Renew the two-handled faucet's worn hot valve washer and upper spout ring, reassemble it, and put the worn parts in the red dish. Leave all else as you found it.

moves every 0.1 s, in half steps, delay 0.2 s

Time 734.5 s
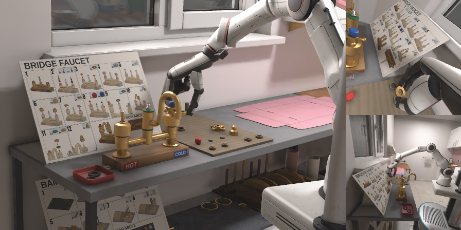C515 R511616704499600500400499507027t522541677i533591677m509588678r486561580l469560572e589518617

R497426423
R494426421
R492430418
R480440414
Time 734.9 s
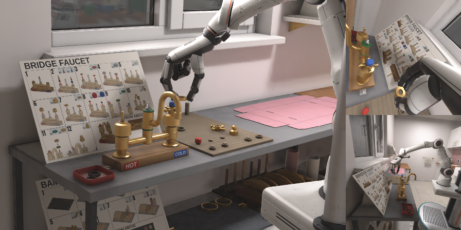C515 R510600688499600501400499507027t522541677i533591677m509588678r485561580l469560572e594508601

R468456410
R455474408
R447488410
R439496412
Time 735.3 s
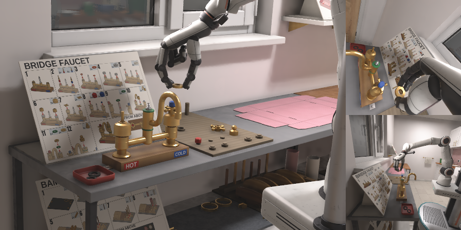C515 R504589669500600501400500507027t522541677i533591677m509588678r485561580l469560572e597503589

R441498413
R449508425
R461524441
R477536464i500497500
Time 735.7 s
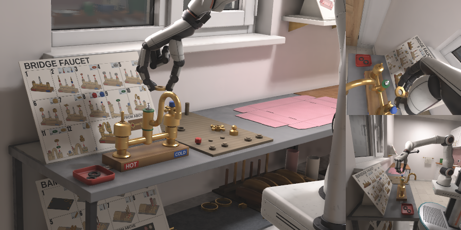C515 R492589653501600500400500507027t522541677i533591677m509588678r485561580l469560572e597502585

R492532486
R501522499
hold
hold
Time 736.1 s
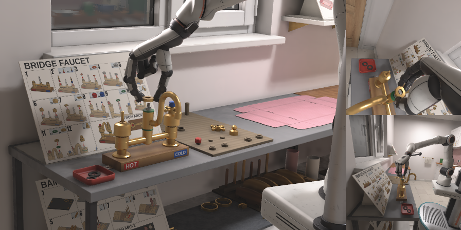C515 R486596644500600500400500506027t522541677i534591678m509588678r485561580l469560572e595503584

hold
hold
R504500499
R504504499
R504508499
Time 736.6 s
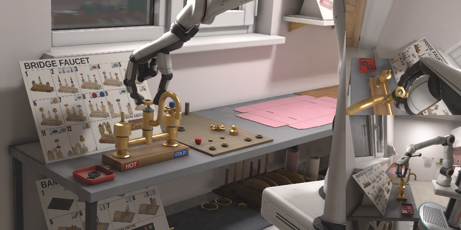C515 R486596644500600500400500506027t522541677i534591678m509588678r485561580l469560572e595503584

R504510502
R504508502
R501504501
hold
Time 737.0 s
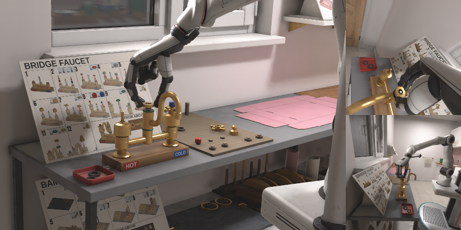C515 R486599645500600500400500506027t522541677i534591678m509588678r485561580l469560572e595503584

R501498499
R503500497
R503500497
R503498497t501509498
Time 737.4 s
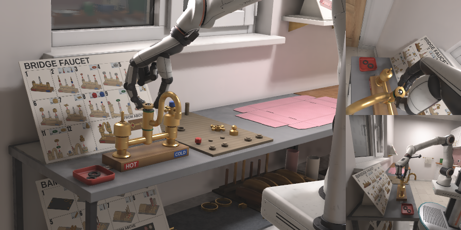C515 R486599644500600500400500506027t522541677i534591678m509588678r485561580l469560572e594503584

R506498497
hold
R504500502
hold
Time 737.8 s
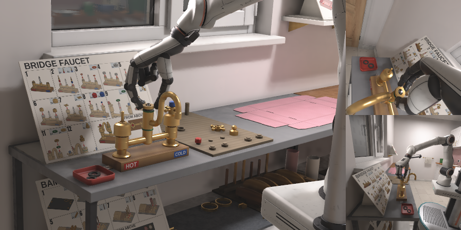C515 R486599644500600500400500506027t522541677i534591678m509588678r485561580l469560572e595503584

R503500503
hold
R501500501
R500500500
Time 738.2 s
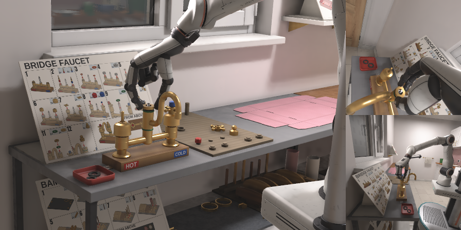C515 R486600645500600500400500506027t522541677i534591678m509588678r485561580l469560572e595503584

R501504499
R503504497
hold
hold
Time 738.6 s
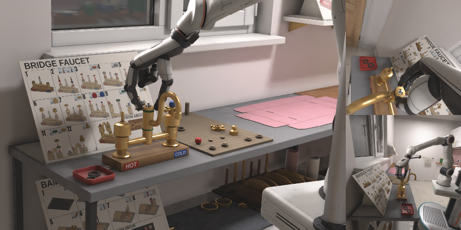C515 R486601645500600500400500506027t522541677i534591678m509588678r485561580l469560572e594503584

Rt500508498m499496499
Rt500504499i500499500m500498500
R503500500t500499500i500501500m501500500
Rm500501500
Rt500498500i500502500m500502500
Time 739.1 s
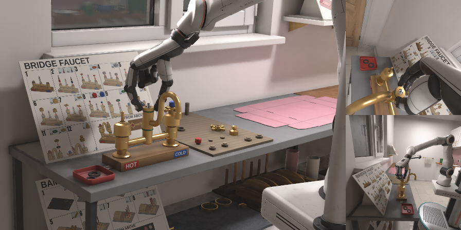C515 R486601644500600500400500506028t522541677i534591678m509588678r485561580l469560572e594503584

Rt500498500i500502500m500502500
Rt500497500i500503500m500503500
R501488499t500495500i500505500m500508500r500500504l500499502
R501478499t500497500r501496508l501497507
R503462500r501498505l500498505
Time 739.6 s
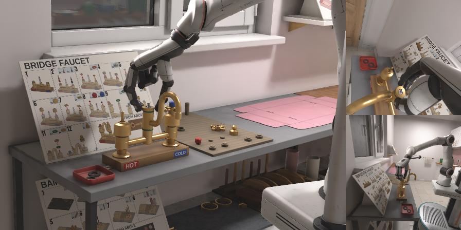C515 R486601644500600500400500506035t522537677i534595678m509592678r485561580l469560572e594503584

R503452500r501497506l501498507
R503444500r500497505l501499506
R504450499l501499505
R503462500r499500503
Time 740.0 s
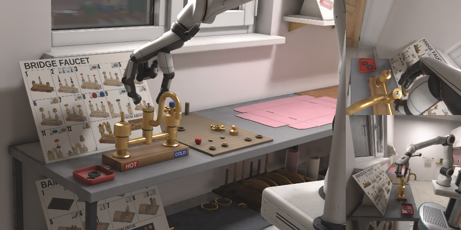C515 R486593645500600500400500506042t522535677i534598678m509598678r487557588l469556581e596502583

R503476500l500500501
R503488500r500501502
hold
Rr500501501
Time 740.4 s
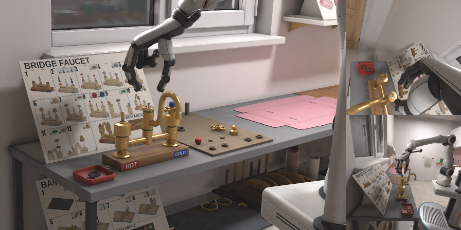C515 R486586645500600500400500506042t522535677i534598678m509598678r486556592l469556584e597502582

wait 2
Rt499495501i499507502m499495497
Rt499479503i496524503m498476480
Rt500464501i493535501m498466456
Rt501460497i493535497m500472444
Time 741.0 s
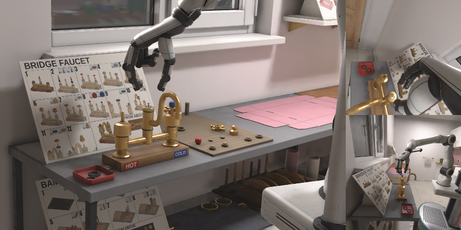C515 R486586645500600500400500506050t521527678i533609681m508587671r486557594l469556584e597502582

Rt501471496i492525495m501492458
Rt500485497m501499479
Rm501499492
Rm501500494
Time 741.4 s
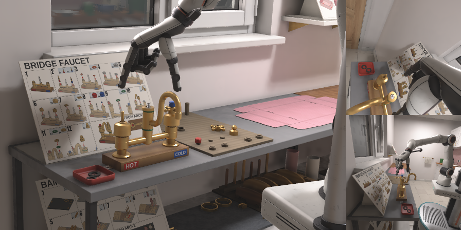C515 R486586645500600500400500506099t522485675i523648677m508562612r486557594l469556584e597502582

R503498500t500502501i499498501
R510498510t500508502i499492502
R519500523t500512501i500490501
R533502541t500513501i500487501
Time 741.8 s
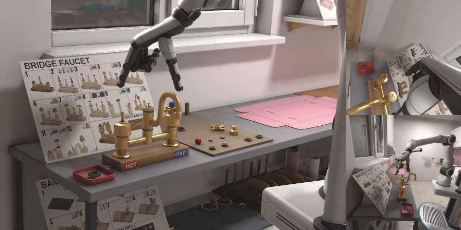C515 R487586645500600500400500506095t521487676i521644677m509562606r486557594l469556584e597502582

R543502555i500489500
R554504570i500488500
R561506580t500503498i500489500
R564508583t500508499i500489500
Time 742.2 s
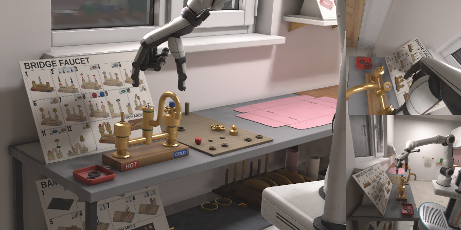C515 R494587655499600500400499506074t522501678i521630678m509562606r486557594l469556584e598502584

R562512581t500510500i500489500
R562520581t500512500i500489500
R561528580t500511500i500488500
R558538577t500510500i500488500
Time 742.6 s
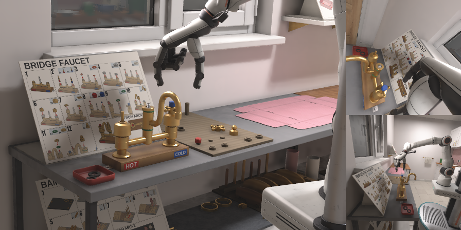C515 R508589672499600500400499506058t522510677i522615678m509562606r486557594l469556584e598504591

R558544574t500510500i500487500
R557546573t500510500i500488500
R557548573t500510500i500494500
R556548571t500511500i500496500
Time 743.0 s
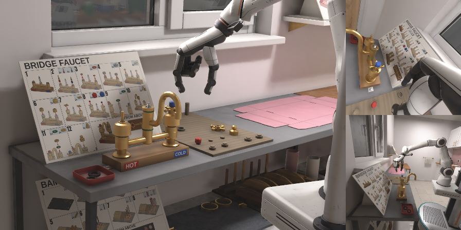C515 R520598689499600499400499506036t522523677i522599678m509562606r486557594l469556584e597507601

R556550571t500511500
R554548570t500503499i500493498m500500499l501500500
R554546570t501515496i502482495m500500496r500500497l501500498
R549540561t500503500i500501500m499500500r500500501l501500500
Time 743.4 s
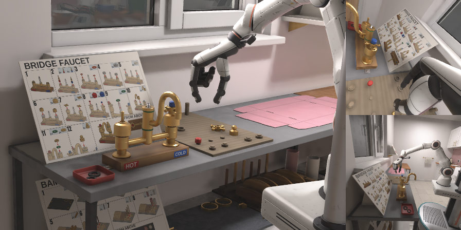C515 R534610706500600499400500506019t522537677i522592678m509562606r486557594l470556584e598515616

R539534551t500507499i500497499m499500499r500500499l500500499
R528524536t499494502i498510503m500500502r500500502l500500501
R519514520t499497501r500500501
R510506507i499506501
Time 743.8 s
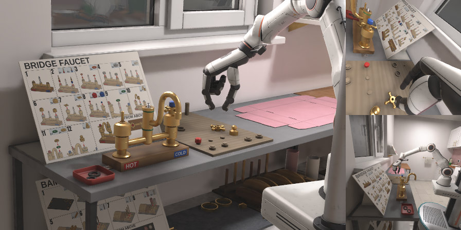C515 R542618717500600499400500506009t522544675i523585676m509562604r486557593l470556583e599521625

Ri500502500
hold
R500496500
hold
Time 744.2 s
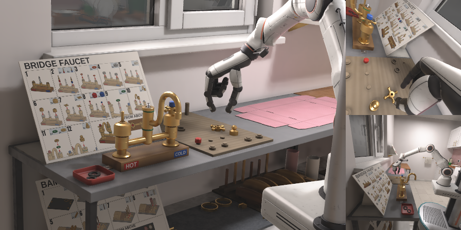C515 R544619719500600500400500506016t521540677i522592678m509562606r486557594l470556584e599523627

R501500499
R502508496
R500516494
R496530493
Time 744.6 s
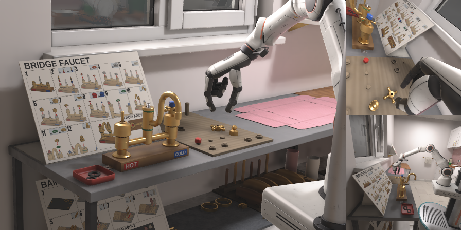C515 R544620719500600500400500506016t521540677i522592678m509562606r486557594l470556584e599523627

R495542491
R497548491
R500544494
R500532497
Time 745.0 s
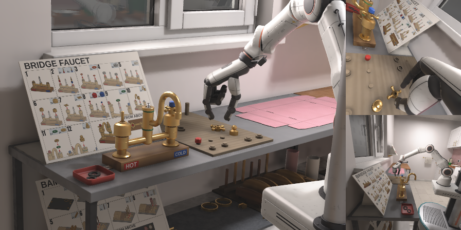C515 R543628718500600499400500506016t521540677i522592678m509562606r486557594l470556584e599524629

R499518499
R500508497
hold
hold
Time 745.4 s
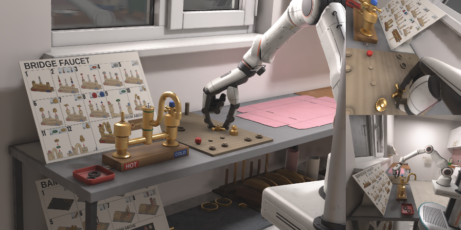C515 R543633718500600499400500506016t521540677i522592678m509562606r486557594l470556584e598526630

hold
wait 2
Rt500503500i500497500
Rt500505500i500495500
Rt500505500i500495500
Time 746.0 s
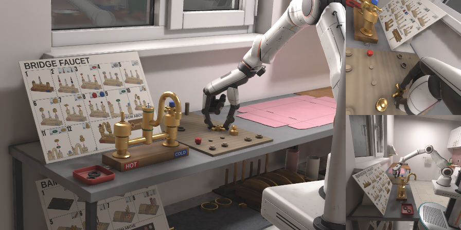C515 R543634717500600500400500506016t521540677i522592678m509562606r486557594l470556584e598526630

Rt500504500i500494500
Rt500504500i501494500
Rt500499500i500498500
Rt500504499i501496498m500500499r500500499
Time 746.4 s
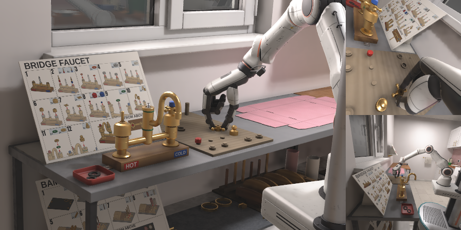C515 R543634717500600500400500506008t521545677i522586679m509562605r486557594l470556584e598526630

Rt501507498i501493497m500499495r500500496l501500496
hold
Rt500505499i500496499m500500495r500500496l501501496
Rm500500495r500500496l500501497
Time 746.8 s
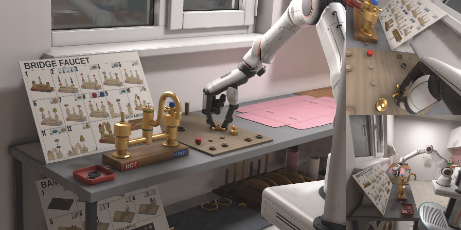C515 R543634717500600500400500506007t522546677i523584678m509562602r486557591l470556582e598526630

Rr500501496l500501497
Rm500500496
R501496499r499502498
R501484499
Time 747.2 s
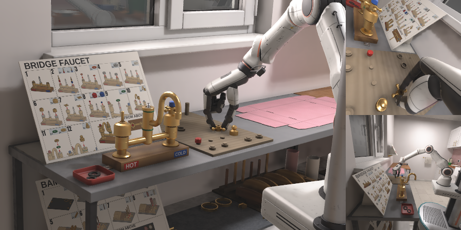C515 R543634717500600500400500506007t521546677i522585678m509562597r486557587l470557578e598526630

R500470497
R492450488r500501499l500500499
R482436475t501505499
R466430455t501506499i501495499m500500499r500501498
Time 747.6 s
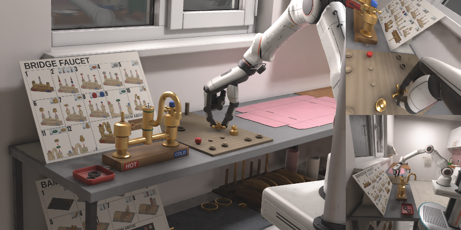C515 R543630717500600500400500506007t521546677i522585678m509562595r486559585l469557577e598524627

R454434439t501507498i501494498m500501498r500501498l501501498
R449438430t501508498i501492498m500501497r500501497l501501497
R447438429t501509497m500501496r500501497
R447438429t501510497i501491497l500501498
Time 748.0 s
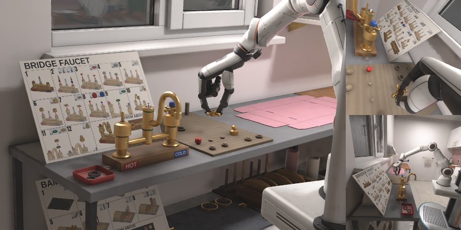C515 R534616707500600500400500506007t522546677i522585678m509563594r486560583l469558575e597515616

R449438430m500500498r499501498
R449438430
R449438430m500500499
R447440429
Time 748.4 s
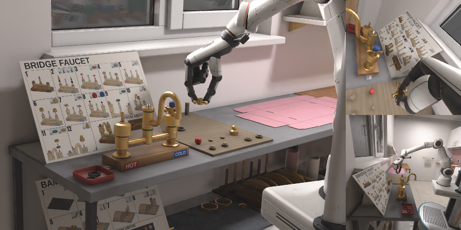C515 R523603692500600501400500507006t522547676i522584678m510564590r486561580l469559573e597508603

R445446426
R442458423
R438470421
R436484420
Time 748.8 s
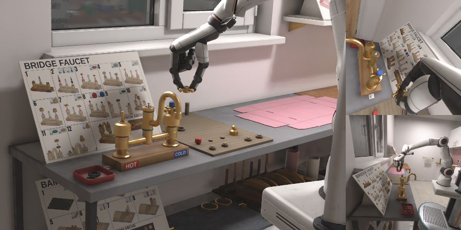C515 R510591677500600500400500507006t522547676i522584678m510564589r485561580l469559573e597505593

R435492418
R435496418
R435496418
R435496418
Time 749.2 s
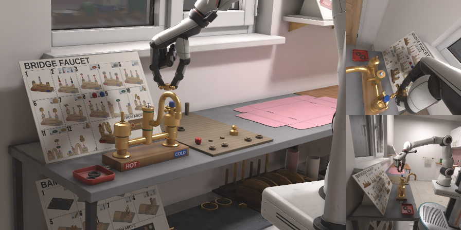C515 R497588662501600500400501507006t522547676i522584678m510564589r485561580l469559573e596503588

R435496418
R436496420
R438500424
R448514436
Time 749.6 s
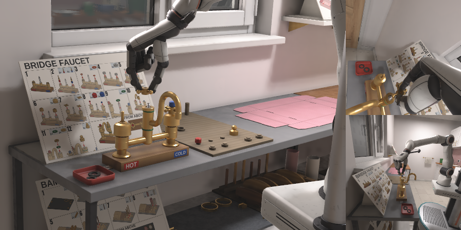C515 R480588643501600500400501506006t522547676i522585678m510564589r485561580l469559573e592503584

R465530453
R482534475
R496526493
R503512500
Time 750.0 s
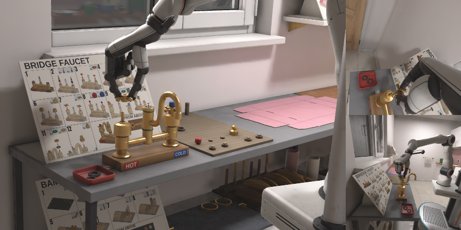C515 R470592631501600500400501506006t522547676i522585678m510564589r485561580l469559573e589504583

hold
R503498500
hold
hold
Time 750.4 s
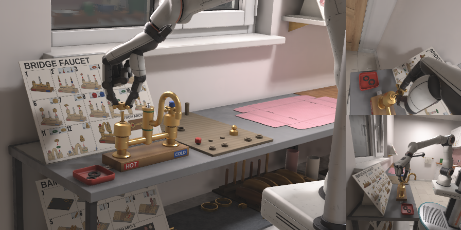C515 R469595630500600500400500506006t522547676i522585678m510564589r485561580l469559573e588504583

R506500497
R509504495
R507504496
R503502500
hold
